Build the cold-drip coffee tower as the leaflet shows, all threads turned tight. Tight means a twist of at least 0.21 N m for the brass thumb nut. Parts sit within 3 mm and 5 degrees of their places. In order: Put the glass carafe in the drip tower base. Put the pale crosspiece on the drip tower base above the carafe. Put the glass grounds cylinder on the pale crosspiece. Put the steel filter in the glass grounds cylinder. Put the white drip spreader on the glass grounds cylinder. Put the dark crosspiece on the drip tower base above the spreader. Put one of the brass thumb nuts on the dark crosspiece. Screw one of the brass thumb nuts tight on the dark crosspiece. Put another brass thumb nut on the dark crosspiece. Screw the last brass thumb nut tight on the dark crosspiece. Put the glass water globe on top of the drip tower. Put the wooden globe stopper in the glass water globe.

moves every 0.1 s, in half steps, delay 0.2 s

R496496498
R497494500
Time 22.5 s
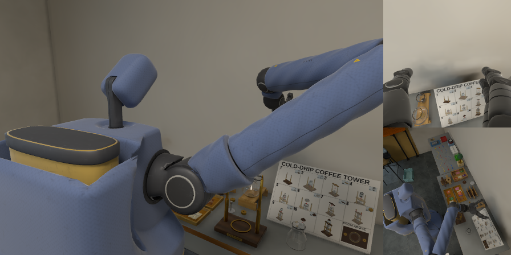C514 R617564525561550561568507427152t500408677i515590678m485590678e605492376

R497490500e508504497
R496482498e508494497
R494472499e508486494
R494466499e508480494
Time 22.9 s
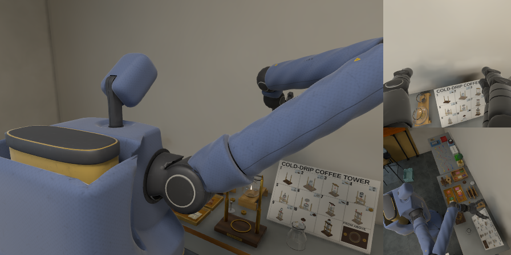C514 R617563525561550561568507427152t500408677i515590678m485590678e604490376

R497458500e508474494
R497452500e507470493
R496446498e504468492
R496448498e505468494
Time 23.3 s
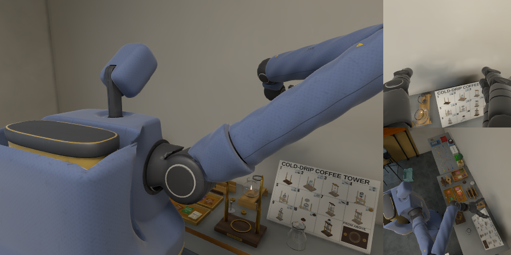C514 R617554525561550561568507427152t500408677i515590678m485590678e604482376

R496454498e508470494
R497456500e509470496
R496456501e509470496
R494456499e507470495
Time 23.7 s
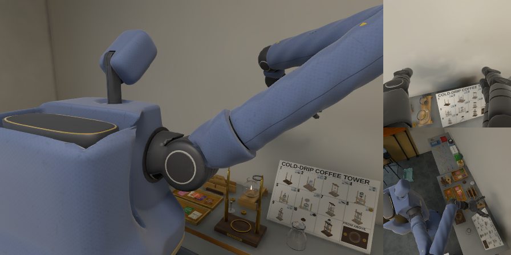C514 R617544525561550561568507427152t500408677i515590678m485590678e604473376

R496454498e505470494
R496456498e508472494
R496456498e508472494
R497458500e509472496
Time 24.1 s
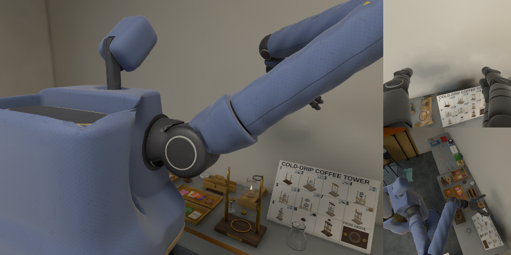C514 R617534525561550561568507427152t500408677i515590678m485590678e604464376

R496456501e509472496
R494456499e508472494
R496458498e508472494
R496454498e508470494
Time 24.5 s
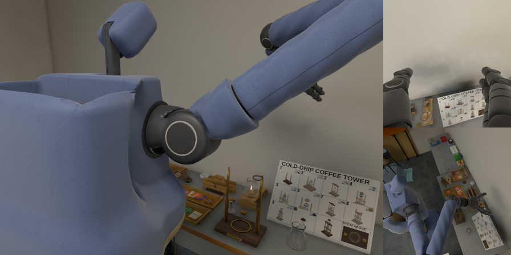C514 R617525525561550561568507427152t500408677i515590678m485590678e604455376

R496456498e509470496
R496456501e509470496
R496456501e508472494
R496456498e508472494
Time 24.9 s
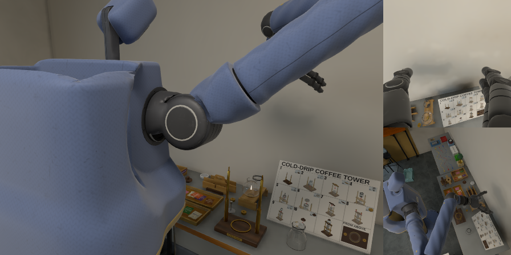C514 R617516525561550561568507427152t500408677i515590678m485590678e604445376

R496454498e508472494
R496454498e508472494
R496456498e508472494
R494456499e508472494
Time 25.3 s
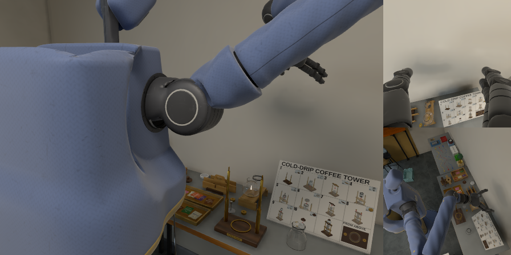C514 R617507525561550561568507427152t500408677i515590678m485590678e604436376

R494458499e509474496
R497458500e508472494
R497456500e508472494
R494456499e510474493
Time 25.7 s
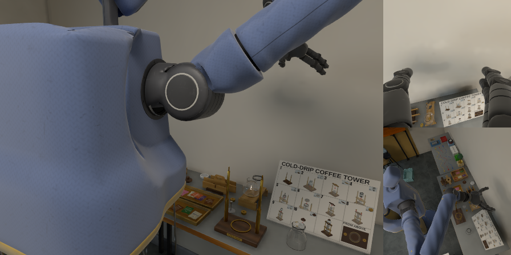C514 R617498525561550561568507427152t500408677i515590678m485590678e604427376

R494458499e510474493
R496464498e511476495
R496470498e513478498
R496478498e512488496
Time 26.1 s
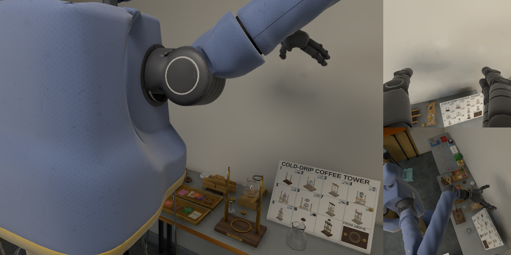C514 R617490525561550561568507427152t500408677i515590678m485590678e604418376

R494486499
hold
hold
hold
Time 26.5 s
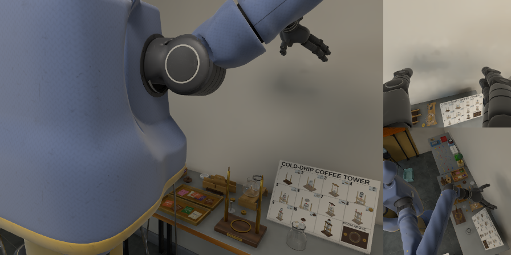C514 R617487525561550561568507427152t500408677i515590678m485590678e604415377

hold
B499502499
B496508494
B490517486
R488492496 B484527479
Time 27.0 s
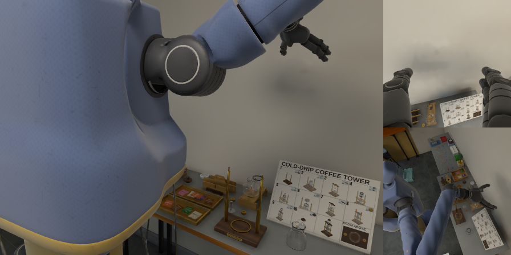C514 R617488524561551561567507426152t500408677i515590678m485590678e602414375

B480537472
B476545466
B473550462
B471554458
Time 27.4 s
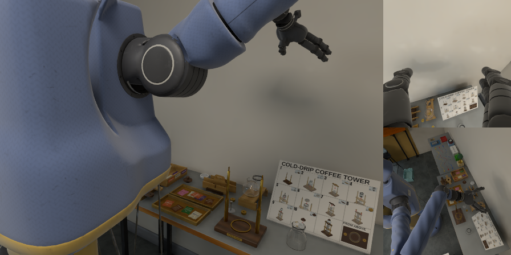C514 R607487507566550556561507421152t500408677i515590678m485590678e580413361

B470556457
B470556457
B472553459
R500498500 B474549462
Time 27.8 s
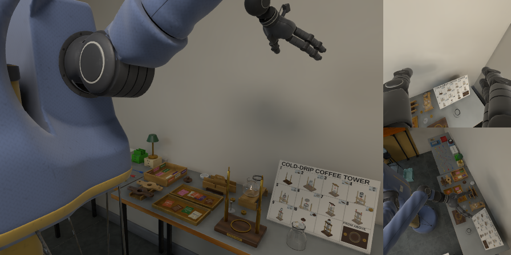C514 R590487484573550546550507414152t500408677i515590678m485590678e545414342

B477542467
B481535473
B486526480
B491515488
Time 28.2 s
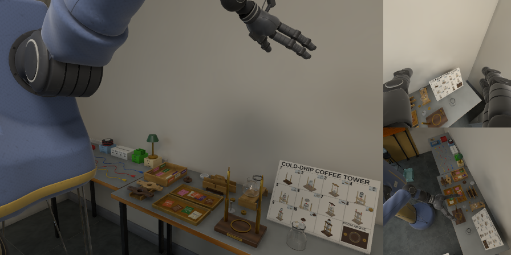C514 R575487467577550539541507409152t500408677i515590678m485590678e516415330

hold
hold
hold
hold
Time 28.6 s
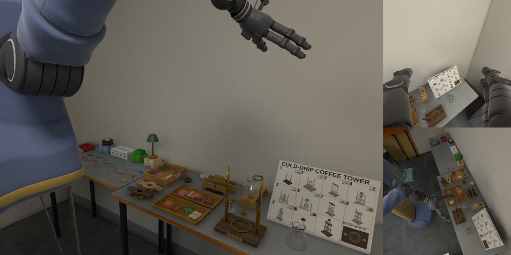C514 R572487463578550537539507408152t500408677i515590678m485590678e510416327

hold
hold
hold
hold
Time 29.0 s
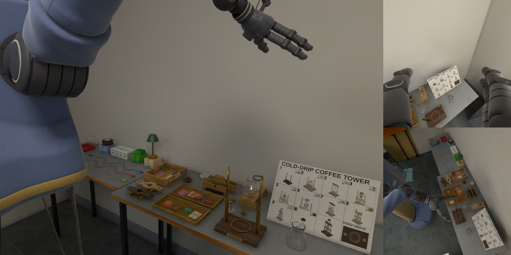C514 R571487464578550537539507408152t500408677i515590678m485590678e509414328

hold
hold
R499500477498502499500t500506500i500494500m500494500
R501504450495504497500t500512500i500488500m500488500
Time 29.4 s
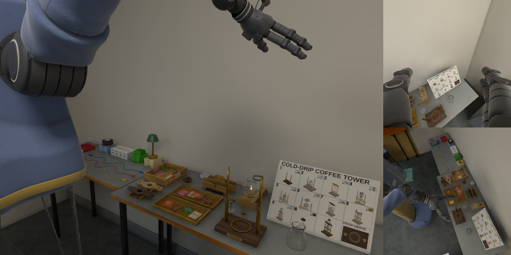C514 R572487463578550537539507408152t500408677i515590678m485590678e510415328

R509508418492508494500t500511500i500489500m500489500
R515512396489510495500t500509499i500490499m500490499
R518516385489510495500t500507499i500490499m500490499
R519516386489512492500t500506500i500489500m500489500
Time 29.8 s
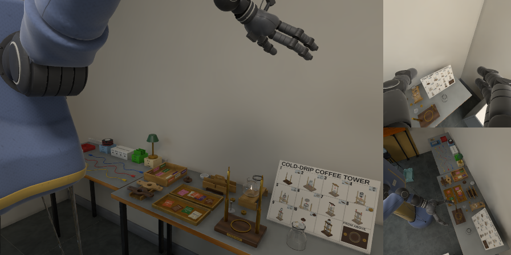C514 R575490446581550530535501406133t500421677i515577678m485577678e508424315

R516514401489512492500t500506500i500488500m500488500e502586435
R511510419489510495500t500507500i500488500m500488500
R509508428491510496500t500508500i500488500m500488500
R509508433492510494500t500508500i500488500m500488500
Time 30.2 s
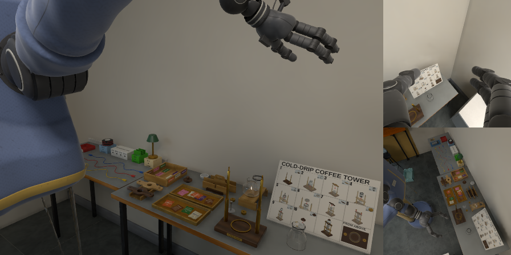C514 R580493424585548522529493404111t500429677i515562678m485562678e508443299

R507506439493508495500t500508500i500488500m500488500e499576460
R507506446493508495500t500509500i500489500m500489500e486548461
R507504449493508495500t500509500i500495500m500495500e468516462
R504504449493506495500t500510500i500496500m500496500e451496462
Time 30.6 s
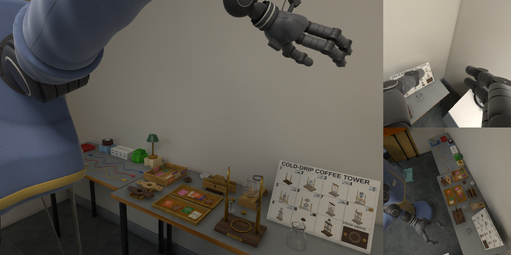C514 R583496409588546515524487404087t500439677i515548678m485548678e506456291

R507506439493506495500t500509500e425474457
R511508419492508494500t500501500e398450454
R513510406492510494500t500509499i500491499m500491499e385442455
R514512397492510494500t500501500i500499500m500499500e397478451
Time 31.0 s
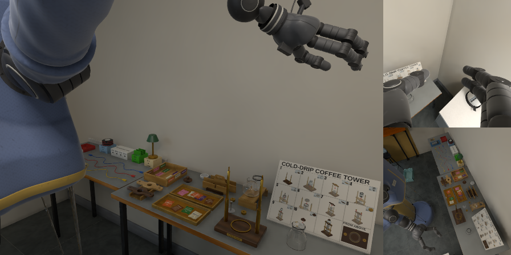C514 R586498395590543509518481403073t500449677i515545678m485545678e490447283

R515512396490510493500t500513499i500492499m500492499e416518445
R520516392491508491500t500501500i500504500m500504500e419536448
R524520387491510491500
R523524384493510493500i500505501m500505501
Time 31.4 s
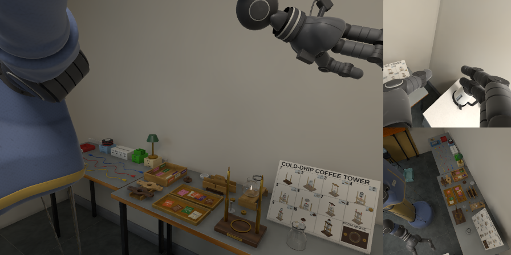C514 R590502371592538499510474404059t500457676i515539677m485539677e470446272

R523530389496508492500
R525540400500504493500
R526552423509500494500
R527560462517494497500e460574467
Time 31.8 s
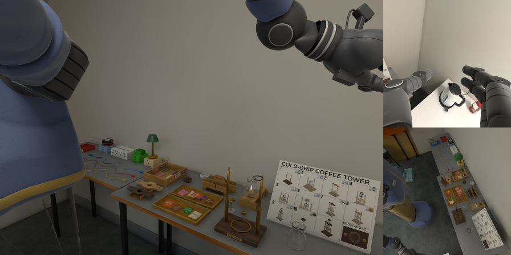C514 R597509346594533493503471404068t500454676i515544678m485544678e452456262

R525568513526488501500e492572477
R519568560533482506500e518562488
R513564600536478508500e540556496
R509556622537476509500e555554502
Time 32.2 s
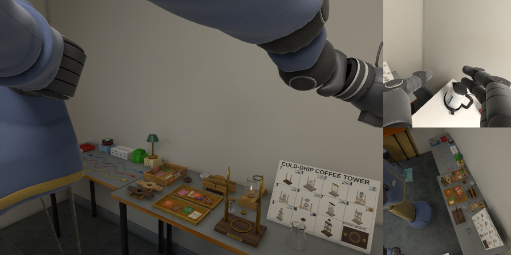C514 R602525346594533507511490401068t500454676i515544678m485544678e449471257

R505548634536474511500e565546509
R503544637534474512500e573542515
R503542642532474510500e579542520
R501542643529474511500e588538528
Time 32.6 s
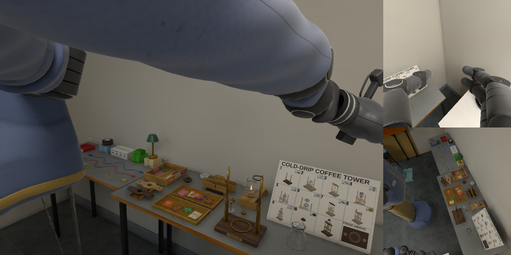C514 R604537374588535532527517405068t500454676i515544678m485544678e463481259

R501548640526474511500e590538532
R501556640522476511500e599538543
R500562638517478510500e603538551
R498572634513480509500
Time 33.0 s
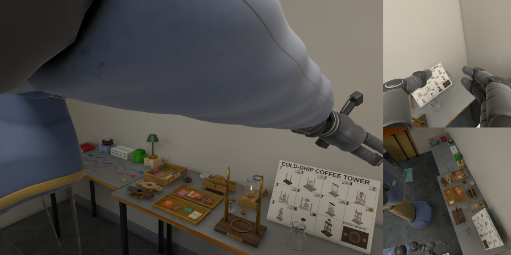C514 R605548404577533554541538417068t500454676i515544678m485544678e483490267

R499576626507482510500
R498586616501486513500
R497592608495488514500
R496598595489492512500
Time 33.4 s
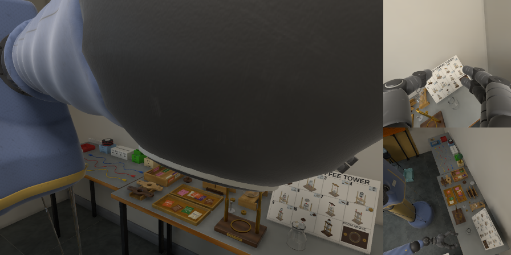C514 R605566433567536565548547426068t500454676i515544678m485544678e507497281

R495602580482494512500
R495606570474496513500
R496608558468500514500
R494612547464502513500
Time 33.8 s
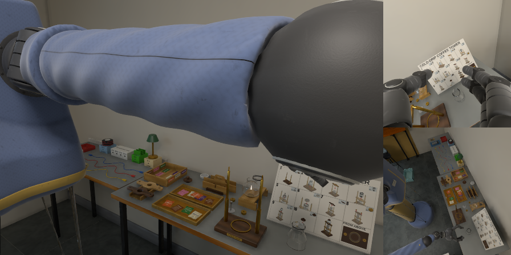C514 R605590451559550563548541422068t500454676i515544678m485544678e525506298

R495614535458504514500e570534599
R494610525455504515500e567532609
R494600518455506512500e563530611
R493588510459506510500e553530611
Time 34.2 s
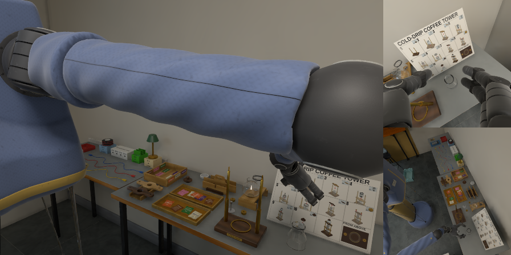C514 R605617459554572544543521412068t500454676i515544678m485544678e540514319

R495560507468504507500
R497536505478502507500
R496518502488502504500
R497506500493502503500
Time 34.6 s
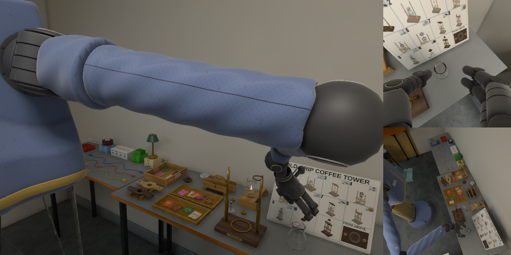C514 R604633460550583524540503408068t500454676i515544678m485544678e548519338

R496500502497500500500
hold
hold
hold
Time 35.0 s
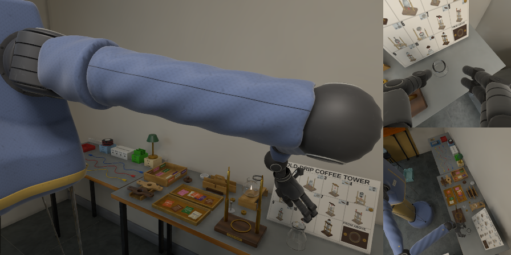C514 R604634461549584522540500408068t500454676i515544678m485544678e549519340

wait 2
R494494498
hold
R496494499
hold
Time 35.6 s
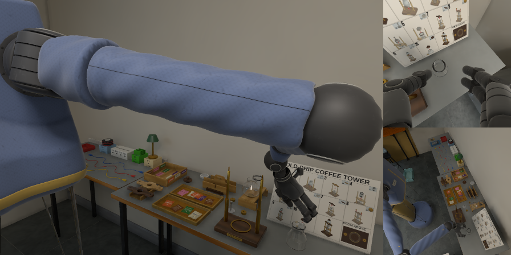C514 R604634461549584522540500408068t500454676i515544678m485544678e549519340

hold
R496498502
R500508510
R503518520
R507526532
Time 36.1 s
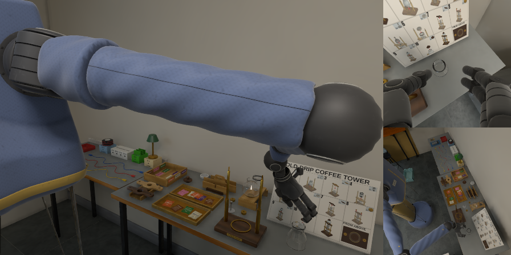C514 R604635462549584522540500408068t500454676i515544678m485544678e549520341

R508530540
R506528536
R503520527
R501512516500500500500
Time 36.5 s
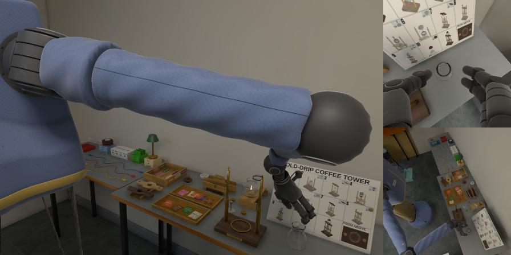C514 R606642469549584522540500408068t500454676i515544678m485544678e552524350

R499506512
R501502508
R500500507
R498500506
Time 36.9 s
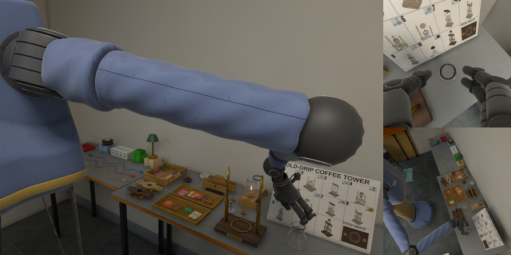C514 R607644472549585521540500408068t500454676i515544678m485544678e552526353

hold
R497498500
hold
hold
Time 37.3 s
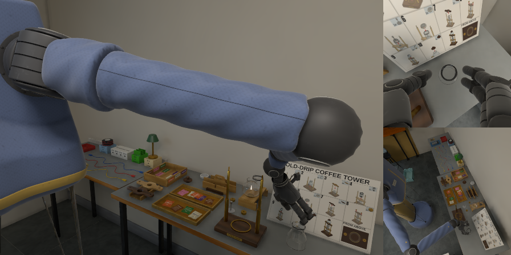C514 R608645473549585521540500408068t500454676i515544678m485544678e553526354

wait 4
R501512498
R503528495
R505538496
R507540500e502516518
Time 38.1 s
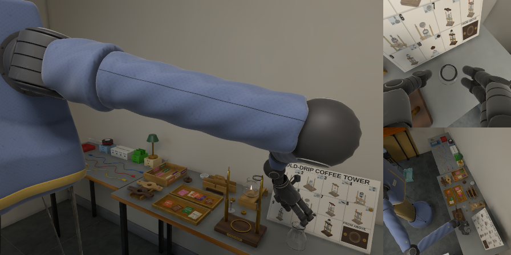C514 R608649472549585521540500408068t500454676i515544678m485544678e552527355

R508540503
R509534504
R505526503
R500518503
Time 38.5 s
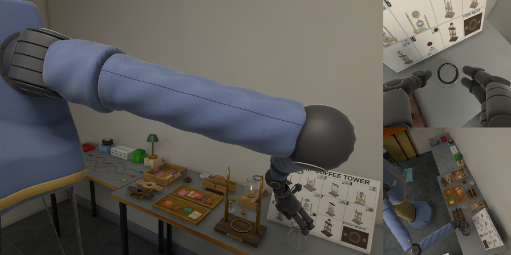C514 R611658473549585521540500408068t500454676i515544678m485544678e553531358

R500510500
R500504500
hold
hold
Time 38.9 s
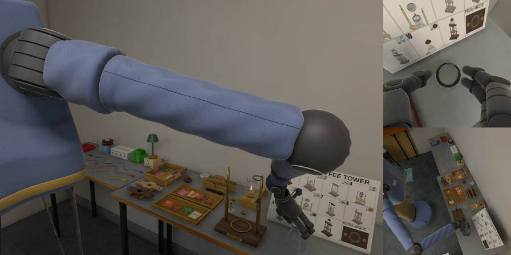C514 R612662473549585521540500408068t500454676i515544678m485544678e553533360

Rt500504501i500496500m500496500
Rt500505501i500495500m500495500
Rt500505500i500495500m500495500
Rt500505500i500495500m500495500
Rt500506500i500494500m500494500
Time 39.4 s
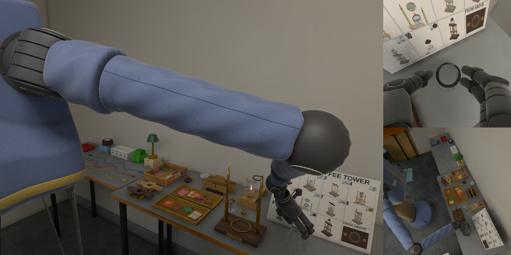C514 R612662473549585522540500408060t500458677i515540678m485540678e553533360

Ri500494500m500494500
Rt500505500i500494500m500494500
Rt500506500i500494500m500494500
Rt500506500i500494500m500494500
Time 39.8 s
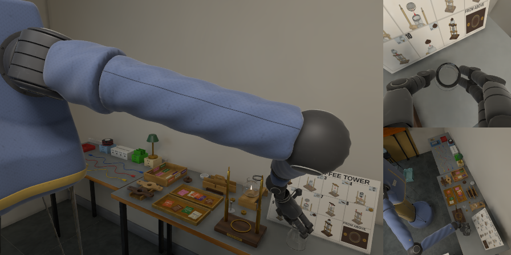C514 R612662473549585522540500408047t500464677i515534678m485534678e553533360

Rt500501500i500499500m500499500
Rt500505498i500496498m500496498
Rt500510496i500492497m500492497
Rt500514496i500489497m500489497
hold
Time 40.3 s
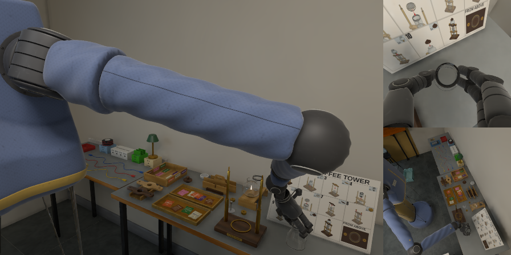C514 R612662473549585522540500408042t500467676i515531678m485531678e553533360

hold
hold
R496478499
R491462496498498499500
